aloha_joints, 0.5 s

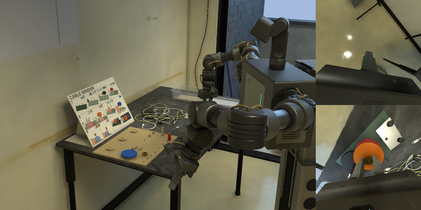R joints 78 115 -99 100 -70 2 149, 141 -707 98, -1 0 -100, 96 27 0, 25. L joints 105 47 -105 129 -77 -19 -9, 507 291 202, 42 0 -91, 0 -100 0, 0. Torso joints 705. Base. Camera 699 1454 925, -11 -93 -34, -99 12 0
[1.826, 0.815, -1.832, 2.252, -1.342, -0.340, -0.156, 0.00, 1.370, 2.003, -1.727, 1.741, -1.229, 0.027, 2.605, 0.23, 0.705, 0.000, 0.000, 0.000]

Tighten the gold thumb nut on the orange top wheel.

[1.826, 0.812, -1.832, 2.251, -1.342, -0.340, -0.155, 0.00, 1.392, 1.998, -1.741, 1.727, -1.237, 0.024, 2.926, 0.00, 0.706, 0.000, 0.000, 0.000]
